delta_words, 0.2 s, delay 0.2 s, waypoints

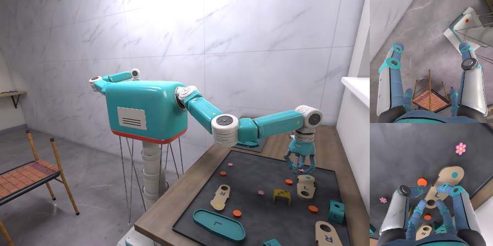R 419 433 646, 0 100 0, 68 0 -74, 31, tips 0 -22 123, 23 0 123, 0 22 123, -23 0 123. L -389 321 1535, 0 100 0, 87 0 -49, 126, tips 0 73 123, 73 0 123, 0 -73 123, -73 0 123. Base. Camera 509, -2 33 94, 100 5 0

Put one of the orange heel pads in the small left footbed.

R left 13 up 1 near 110 cw 19 close 1t500500501i500500500m500500500r500500500 L down 1 B500500500
